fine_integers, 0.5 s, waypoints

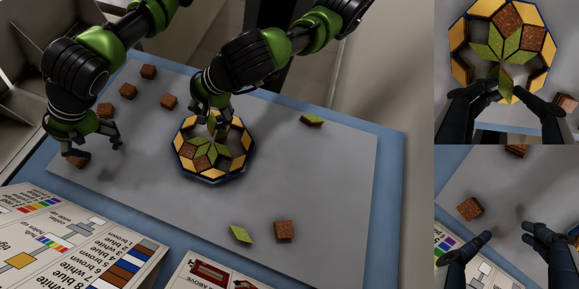R 676 -238 86, 0 1 -100, -79 61 0, 50, tips 0 -34 146, 12 33 147, -12 33 147. L 495 -20 85, -1 0 -100, 8 -100 0, 20, tips 0 19 145, 12 -21 146, -12 -15 147. Base. Camera 783 116 587, -41 -17 -90, -39 92 0
67555,-23849,8615,-13824,28201,88,4983,0,-3416,14552,1151,3291,14661,-1151,3264,14653,49512,-2003,8490,-31348,-1276,118,2016,0,1887,14487,1151,-2129,14641,-1151,-1548,14661,0,0,0

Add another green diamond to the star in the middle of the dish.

71383,-31823,7141,-9762,29871,-60,4963,0,-3391,14549,1152,3323,14660,-1151,3260,14651,49663,-2056,8485,-31372,-1279,45,1748,0,1705,14434,1151,-1992,14546,-1151,-1380,14619,3,14,1
